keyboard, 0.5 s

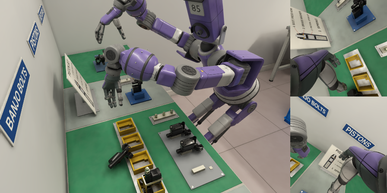R -172 309 891, 0 100 0, -94 0 -34, 96, tips 15 -12 123, 21 106 124, 4 106 125, -13 107 122. L -147 516 651, 15 78 -61, 57 -57 -59, 63, tips 15 -7 124, 24 -86 126, 6 -86 125, -10 -40 66. Base. Camera 1491, -2 59 80, 100 4 0

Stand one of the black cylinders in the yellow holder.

L> a7 f37 s95 k1 e1 x1
